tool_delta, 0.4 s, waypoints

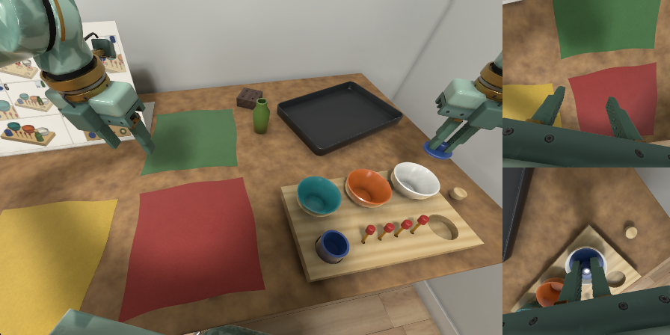R 392 300 299, 1 100 0, 92 -1 -40, 15. L -227 275 276, 2 100 8, 98 -1 -21, 64. Base. Head 11 51. Camera 441, 0 78 62, 100 0 0

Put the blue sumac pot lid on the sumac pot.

R363412493501498470495 L500500500 B500500500
